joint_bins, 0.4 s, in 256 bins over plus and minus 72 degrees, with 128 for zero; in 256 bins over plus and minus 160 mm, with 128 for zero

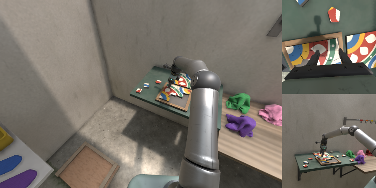R joints 14 55 19 59 -15 58 -58, 754 -52 68, 18 4 -98, 86 -49 14, 64. Torso joints 470. Camera 14 154 665, 72 4 -70, 5 -100 0

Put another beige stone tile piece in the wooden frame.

113 139 117 108 139 119 187 148 128
